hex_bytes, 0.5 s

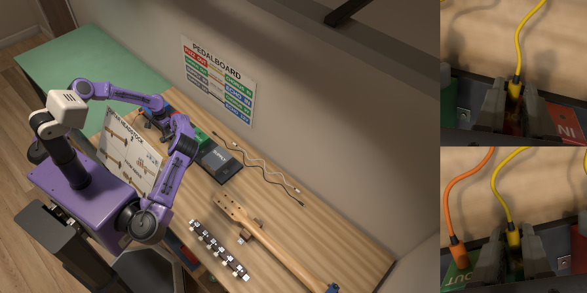R -210 1312 987, -12 99 12, -68 -17 71, 23. L -281 1311 1061, 12 98 -12, -68 17 71, 23. Base. Camera 2214, 0 80 60, 100 1 0

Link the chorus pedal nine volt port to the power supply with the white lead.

80788B4787FB7F9803C277F9772470800800800C23800800800
